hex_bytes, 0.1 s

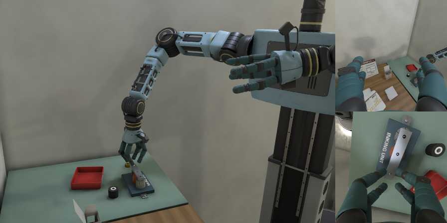R -117 532 1050, 0 100 0, -75 0 -67, 17, tips 18 -16 131, 19 16 131, -19 16 131, -19 -16 131. L 155 108 642, -96 22 14, 14 -3 99, 112, tips 19 66 131, 19 -66 131, -19 -66 131, -19 66 131. Camera 620, 1 30 95, 100 -4 0

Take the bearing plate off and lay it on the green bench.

84E8018067FD7FF8CED80800800800800800800800800800800800800800800800800800800000800800800800800800800800800800800800
